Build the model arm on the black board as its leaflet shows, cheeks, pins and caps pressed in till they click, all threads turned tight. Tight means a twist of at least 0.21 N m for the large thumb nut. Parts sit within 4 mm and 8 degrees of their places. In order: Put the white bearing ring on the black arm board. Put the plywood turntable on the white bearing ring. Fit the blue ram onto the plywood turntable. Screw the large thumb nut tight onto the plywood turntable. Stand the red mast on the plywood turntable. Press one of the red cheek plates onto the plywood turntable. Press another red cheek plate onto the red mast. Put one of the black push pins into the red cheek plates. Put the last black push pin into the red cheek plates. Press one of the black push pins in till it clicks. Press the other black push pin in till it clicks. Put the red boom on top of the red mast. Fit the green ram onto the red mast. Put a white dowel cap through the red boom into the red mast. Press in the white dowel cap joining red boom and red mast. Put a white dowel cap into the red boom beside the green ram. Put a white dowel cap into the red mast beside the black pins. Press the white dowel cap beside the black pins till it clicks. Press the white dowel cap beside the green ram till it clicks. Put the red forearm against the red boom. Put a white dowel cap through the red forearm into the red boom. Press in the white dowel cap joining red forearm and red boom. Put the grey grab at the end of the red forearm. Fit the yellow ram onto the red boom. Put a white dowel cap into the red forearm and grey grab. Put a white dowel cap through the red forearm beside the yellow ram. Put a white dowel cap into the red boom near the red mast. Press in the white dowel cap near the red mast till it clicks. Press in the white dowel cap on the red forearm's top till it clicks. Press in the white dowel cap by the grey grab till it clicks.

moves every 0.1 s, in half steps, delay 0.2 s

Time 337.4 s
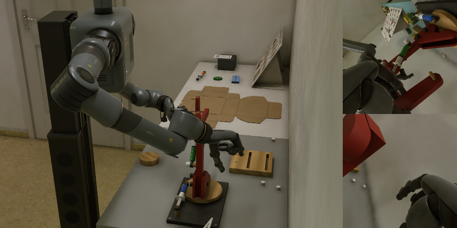C523 R545667548540591490580471553048t517502623i527590625m506544575r487541567e441587499 L520663619596500472528500596023t517474623i525434625m506433624r487458556e420643718

L504500499
L504500499
L504500499
L504500499
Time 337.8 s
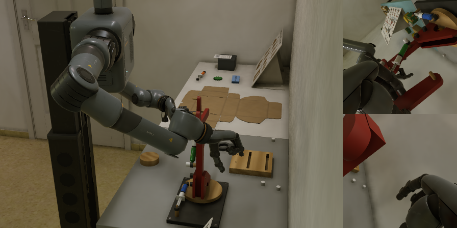C523 R545667548540591490580471553048t517502623i527590625m506544575r487541567e441587499 L521663619596500472528500596023t517474623i525434625m506433624r487458556e420644717

L507500498
L509498499
L509498499
L509500497
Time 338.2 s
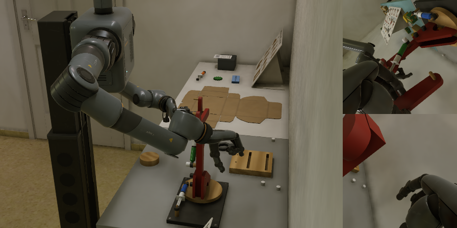C523 R545667548540591490580471553048t517502623i527590625m506544575r487541567e441587499 L522663619596500472528500596023t517474623i525434625m506433624r487458556e422645717

L509500499
L506500500
L504500499
L504500499
